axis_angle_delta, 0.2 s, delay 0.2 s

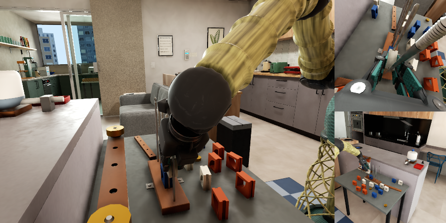R 909 -228 132, -24 -63 -74, -94 35 0, 22. Base. Camera 1145 106 350, -55 -80 -24, -82 57 -3

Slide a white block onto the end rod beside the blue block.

position: 0.0 -0.1 -6.3; rotation: 0.46 -0.51 0.73 0.2; gripper: 1.3
base: 0.0 0.0 0.0
